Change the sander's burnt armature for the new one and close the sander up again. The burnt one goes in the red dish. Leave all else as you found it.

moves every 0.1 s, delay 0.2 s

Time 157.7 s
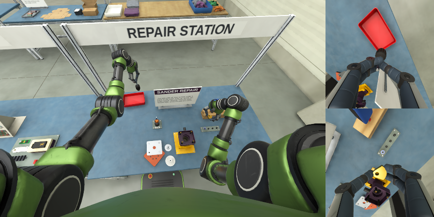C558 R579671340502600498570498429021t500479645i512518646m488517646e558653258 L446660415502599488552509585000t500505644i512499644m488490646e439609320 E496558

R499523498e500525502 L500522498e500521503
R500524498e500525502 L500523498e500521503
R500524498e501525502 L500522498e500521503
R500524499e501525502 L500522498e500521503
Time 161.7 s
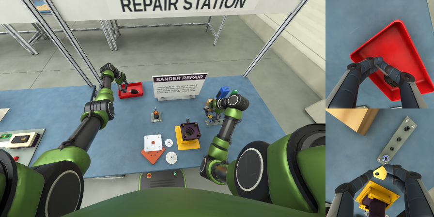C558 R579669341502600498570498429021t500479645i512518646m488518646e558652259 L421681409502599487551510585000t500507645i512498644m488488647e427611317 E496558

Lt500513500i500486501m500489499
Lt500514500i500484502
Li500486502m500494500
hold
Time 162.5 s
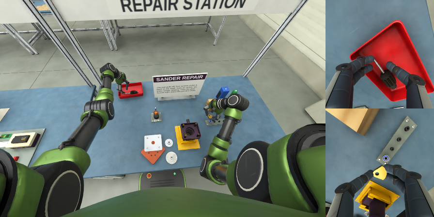C558 R579669341502600498570498429021t500479645i512518646m488518646e558652259 L421681409501599487551510585028t500523645i512479646m488478647e427611317 E496558

R500498499 L500498498
R500493499e500494501 L500493498e500493501
R500486499e500487501 L500486498e500486501
R500479499e500479501 L500478498e500478501
R500473499e501475502 L500472498e500474501
R500468499e501473504 L500467498e500473501
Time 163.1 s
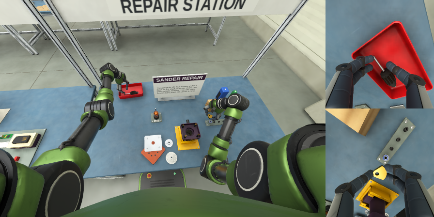C558 R579669341502600498570498429021t500479645i512518646m488518646e558652259 L421680409501599487551510585028t500523645i512479646m488478647e427611316 E496558

R500469499e501473503 L500468499e500472501
R500471499e501474502 L500471499e500472502
R500475499e500475501 L500475499e500472502
R500475499e500475501 L500475498e500473502
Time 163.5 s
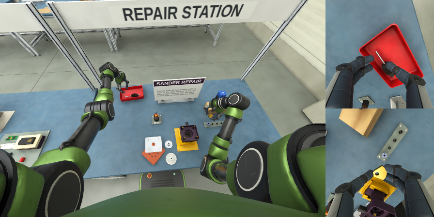C558 R579667341502600498570498429021t500479645i512518646m488518646e559653260 L421679409501599488551510585028t500523645i512479646m488478647e427613316 E496558

R500474499e500475501 L500474498e500473501
R500475498e500474500 L501474498e500472502
R500475498e500474500 L500474498e500471502
R500474498e500474501 L500473498e500471502
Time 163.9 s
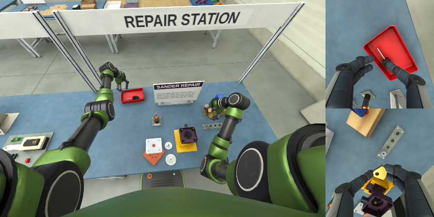C558 R579667341502600498570498429021t500479645i512518646m488518646e559653260 L421679409501599488551510585028t500523645i512479646m488478647e427613316 E496558

R500474499e500474501 L500473499e500471502
R500474499e500474501 L500474499e500471502
R500475499e500474501 L500475499e500471502
R500475499e500474501 L500474498e500472502
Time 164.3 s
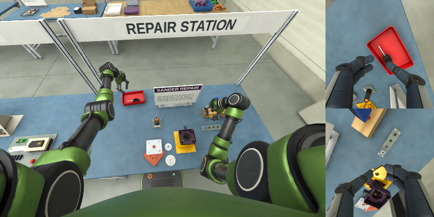C558 R579667341502600498570498429021t500479645i512518646m488518646e559653260 L421679409501599488551510585028t500523645i512479646m488478647e427613316 E496558

R500477499e500474500 L500476498e500471502
R500482499e499477498 L500482498e500472503
Re499485499 L500490498e500480503
hold
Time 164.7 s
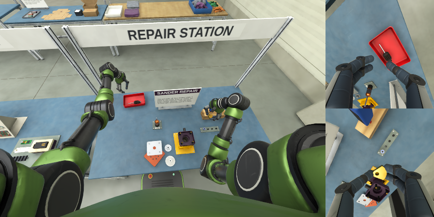C558 R579668341502600498570498429021t500479645i512518646m488518646e559653259 L421679409501599488551510585028t500523645i512479646m488478647e427613316 E496558

hold
hold
hold
R500498499
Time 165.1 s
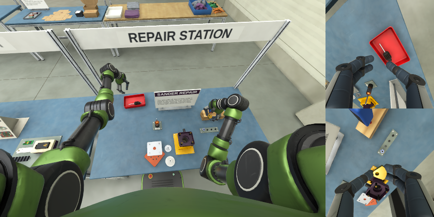C558 R579669341502600498570497429021t500479645i512518646m488518646e558652259 L420681409501599488551510585028t500523645i512479646m488478647e427611317 E496558

hold
B492500500
B477500500
B460500500
B450501501
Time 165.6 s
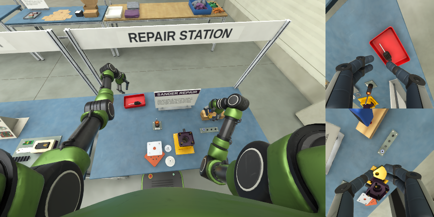C558 R579669340502600498570497429021t500479645i512518646m488518646e559652255 L421681408501599487551510585028t500523645i512479646m488478647e428611313 E496558

B448501501
B454500501
B467500500
B484500500
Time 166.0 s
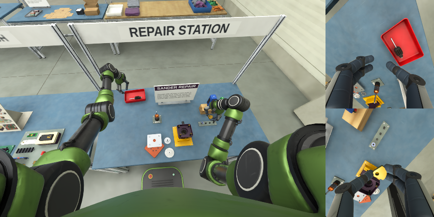C558 R579669339502600498570498429021t500479645i512518646m488518646e558652258 L420680408501599488551510585028t500523645i512479646m488478647e427613315 E496558

hold
hold
L500502504
hold
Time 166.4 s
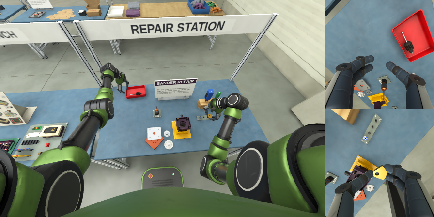C558 R579669342502600498570498429021t500479645i512518646m488518646e558652261 L420681410501599488551510585028t500523645i512479646m488478647e427610319 E496558

hold
hold
hold
hold
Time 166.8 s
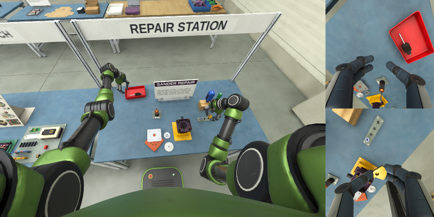C558 R579669340502600498570497429021t500479645i512518646m488518646e558652257 L421681408501599487551510585028t500523645i512479646m488478647e428612315 E496558

hold
hold
hold
hold
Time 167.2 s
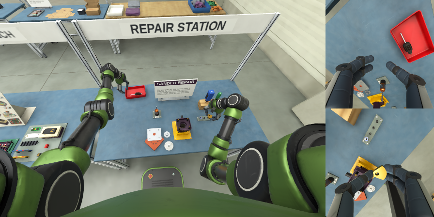C558 R579669341502600498570498429021t500479645i512518646m488518646e558652259 L421681410501599488551510585028t500523645i512479646m488478647e427611317 E496558

L500497496
R500499498
hold
hold
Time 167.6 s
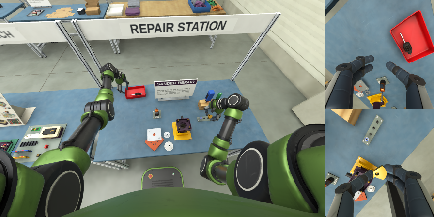C558 R579669340502600498570498429021t500479645i512518646m488518646e558652259 L421681409501599487551510585028t500523645i512479646m488478647e427612316 E496558

hold
hold
hold
hold
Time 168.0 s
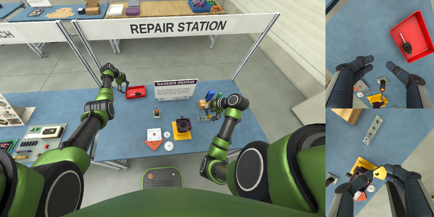C558 R579669341502600498570497429021t500479645i512518646m488518646e558652259 L421681409501599487551510585028t500523645i512479646m488478647e427611316 E496558

hold
hold
R500507502500497500500 L511500493501507501500m500501500
R500515504500494500500 L523501488502515501500t500495499i500504499m500505499
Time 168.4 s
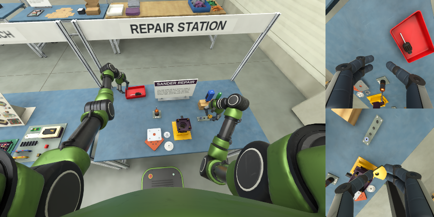C558 R579669341502600498570498429021t500479645i512518646m488518646e558652259 L421681409501599487551510585028t500523645i512479646m488478647e427611317 E496558

R501521505500492500500 L537503481504523502500t500498500i500503500m500503500
R501523504500491500500 L544503477504526502500t500496499i500504499m500504499
R501523504500491500500 L550504474504527503500t500489496i500509497m500509497
R501523505501491500500 L554505472504527502500t500499500i500501500m500502500
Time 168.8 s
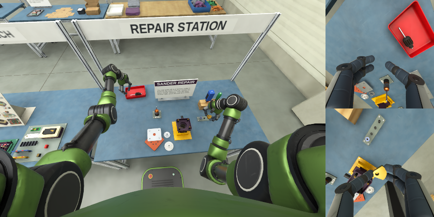C558 R579674342502600498575497434021t500479645i512518646m488518646e559652259 L429681405498600491565509575022t500520645i512481646m488481646e433620310 E496558

R501522506501491500500 L557507471504526502500t500493498i500505499m500506498
R501522506501491500500 L559508470503525502500t500502502i500498501m500499501
R500522505500492500500 L560508470503524502500t500504502i500497501m500496501
R500521504500492500500 L560509470503524502500i500496502m500495502
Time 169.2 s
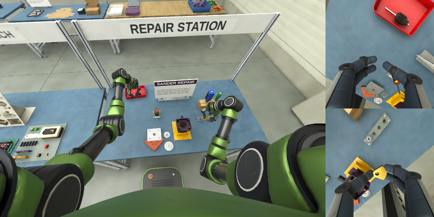C558 R579681344502600498581498441021t500479645i512518646m488518646e558652260 L444683398493600496584508554013t500515643i512485645m488486645e438628303 E496558

R500514502 L559509470503524502500
L557510470503523502500
L550509473502517501500
L543509477501510500500
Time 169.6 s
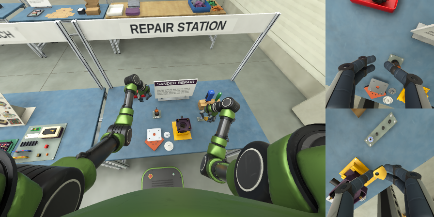C558 R580689346502600499586498449021t500479645i512518646m488518646e559652261 L467687386490599504596509525019t500519645i512482647m488482646e448636293 E496558

L536508482
L530508484
L519505489
L509502494
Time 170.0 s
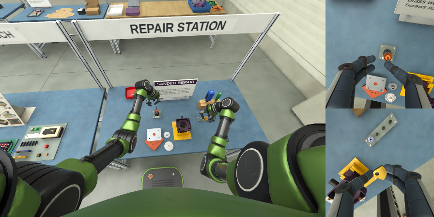C558 R580689346502600499586498449021t500479645i512518646m488518646e559652261 L482690379489599506599510513020t500519645i512482647m488482647e453639288 E496558

hold
hold
hold
hold
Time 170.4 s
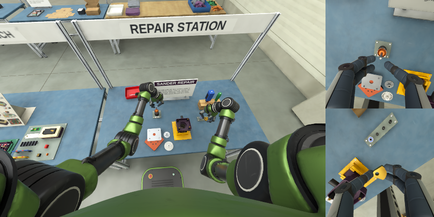C558 R580689346502600499586498449021t500479645i512518646m488518646e559652261 L486691377490599506599509513020t500519645i512482647m488482647e454639287 E496558

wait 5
L499500499
hold
hold
L499499499
hold
hold
L499506499501500500500
L499514499
L499518498
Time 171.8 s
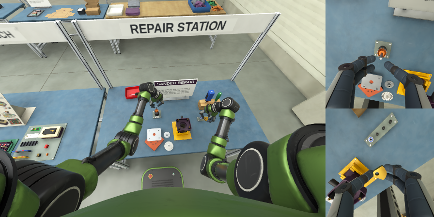C558 R580689346502600499586498449021t500479645i512518646m488518646e559652261 L486691377490599506599509513020t500519645i512482647m488482647e454639287 E496558

L499516498
L499514499
L499513499
L499509499
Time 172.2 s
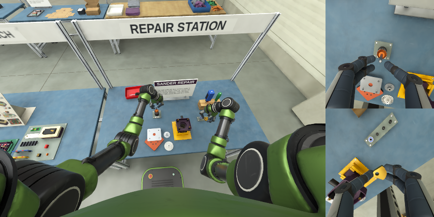C558 R580689346502600499586498449021t500479645i512518646m488518646e559652261 L486696377490599507599509513020t500519645i512482647m488482647e454640287 E496558

hold
hold
Lt500497500i500505500m500504500
Lt500496500m500505500
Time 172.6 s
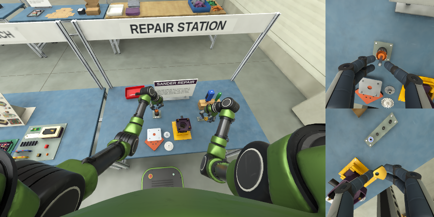C558 R580689346502600499586498449021t500479645i512518646m488518646e559652261 L486700377490599507599509513020t500519645i512482647m488482647e454640287 E496558

Lt500496500i500506500m500505500
Lt500496500i500506500m500505500
Lt500496500i500506500m500505500
Lt500496500i500506500m500505500
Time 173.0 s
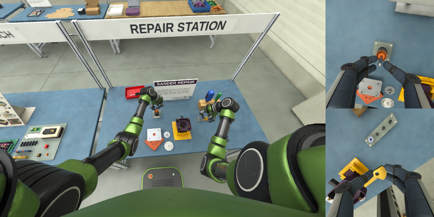C558 R580689346502600499586498449021t500479645i512518646m488518646e559652261 L486700377490599507599509513012t500515645i512487647m488486647e454640287 E496558

Lt500496501i500506500m500505500
Lt500501500i500501499m500505500
Lt500496498i500504498m500503499
Lt500488494i500510495m500507496
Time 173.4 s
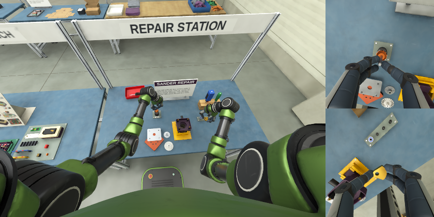C558 R580689346502600499586498449021t500479645i512518646m488518646e559652261 L486700377490599507599509513002t500511646i512492648m488492647e454640287 E496558

Lt500481490i500516492m500512493
Lt500482490i500518491m500512493
Lt500484492i500519491
Lm500507497
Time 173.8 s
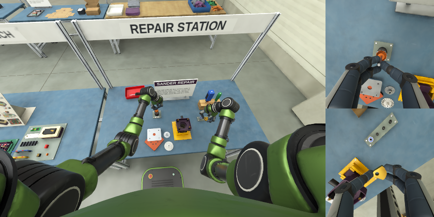C558 R580689346502600499586498449021t500479645i512518646m488518646e559652261 L486700377490599507599509513000t500508644i512493647m488499644e454640287 E496558

Lt500485493m500507497
Ri500484494m500487495
hold
hold
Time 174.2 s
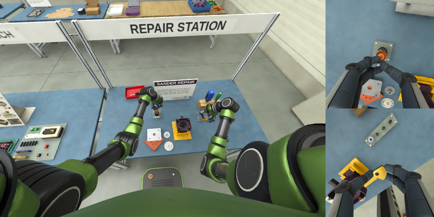C558 R580689346502600499586498449021t500479645i512518646m488517646e559652261 L486700377490599507599509513000t500507644i512493647m488501643e454640287 E496558

L499498499
L499493499i500520490
L499487499
L499479499
L500474498
L500465498
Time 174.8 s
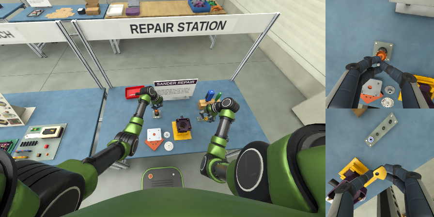C558 R580689346502600499586498449021t500479645i512518646m488517646e559652261 L486699377490599507599509513000t500507644i512493647m488501643e454640287 E496558

L500458498
L499454499
L500453498
L502454496
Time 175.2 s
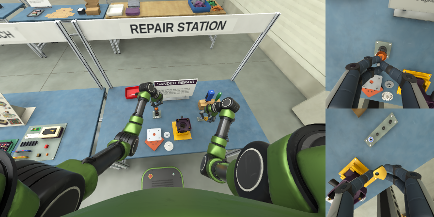C558 R580689346502600499586498449021t500479645i512518646m488517646e559652261 L486686377490599507599509513000t500507644i512493647m488501643e454639287 E496558

L507455493
L516459487
L526465480
L536475472
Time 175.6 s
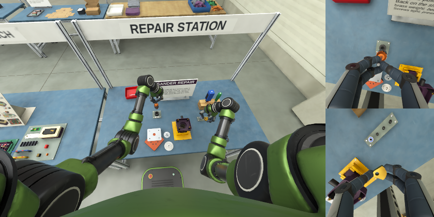C558 R580689346502600499586498449021t500479645i512518646m488517646e559652261 L487671376490599507599509513000t500507644i512493647m488501643e455638289 E496558

L544485466
L549493463
L550497462
L550499462
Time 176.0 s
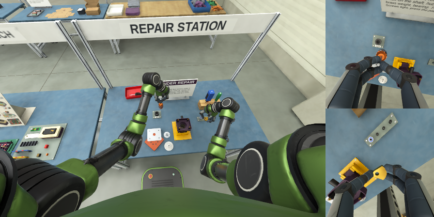C558 R580689346502600499586498449021t500479645i512518646m488517646e559652261 L498664368490599507599509513000t500507644i512493647m488501643e459639286 E496558

L550499462
L550499462
L549499462
L547498464
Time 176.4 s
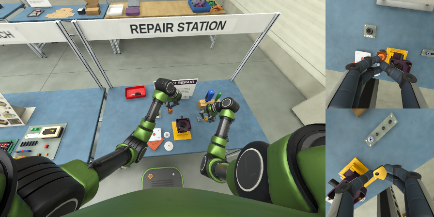C558 R580689346502600499586498449021t500479645i512518646m488517646e559652261 L515663356489599507599510513000t500507644i512493647m488501643e465641280 E496558

L543498467i500521489m500507496
L535498473
L526498479
L515498487
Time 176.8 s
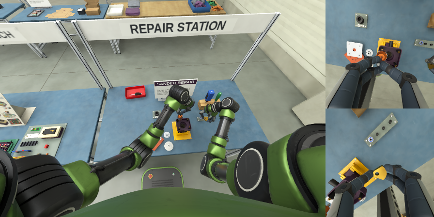C558 R579689346502600499586498449021t500479645i512518646m488517646e559652261 L532664344489599507599510513000t500507644i512493647m488501643e471641275 E496558

hold
hold
hold
hold
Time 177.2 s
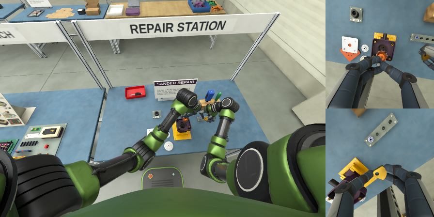C558 R579689346502600499586498449021t500479645i512518646m488517646e558652261 L539664339489599507599510513000t500507644i512493647m488501643e473641274 E496558

hold
hold
hold
hold
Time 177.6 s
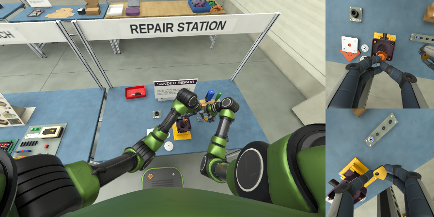C558 R579689346502600499586498449021t500479645i512518646m488517646e559652261 L539664339490599507599509513000t500507644i512493647m488501643e473641274 E496558

L499508500500500502500
L500518500500500503500t500486493
L501528500499500504500
L501532500500500503500
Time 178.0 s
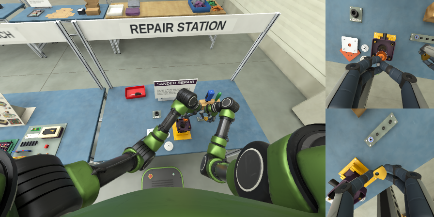C558 R579689346502600499586498449021t500479645i512518646m488517646e559652261 L539664339489599507599510513000t500507644i512493647m488501643e473641274 E496558

L500535500500500502500
L499537499
L499538499
L499537499
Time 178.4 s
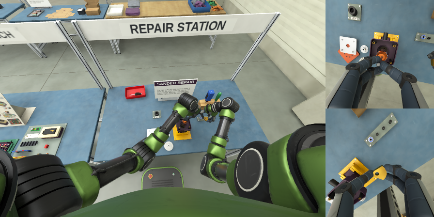C558 R579689346502600499586498449021t500479645i512518646m488517646e558652261 L539675339485599506598514513000t500507644i512493647m488501643e473641273 E496558

L499533499
L499527499
L499519499
L499513499i500522488
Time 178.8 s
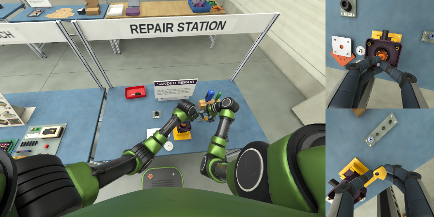C558 R579689346502600499586498449021t500479645i512518646m488517646e559652261 L540688339485599506598515513000t500507644i512493647m488501643e472643271 E496558

L499510498
L499509498
L499508498
L499507499
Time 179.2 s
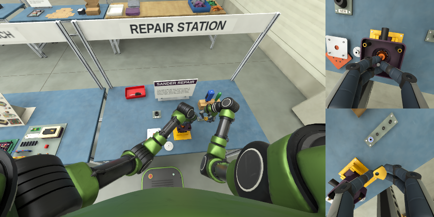C558 R579689346502600499586498449021t500479645i512518646m488517646e558652261 L539695339485599506598514513000t500507644i512493647m488501643e471643270 E496558

L499505499
hold
hold
L499500499t500490495i500517491m500506497
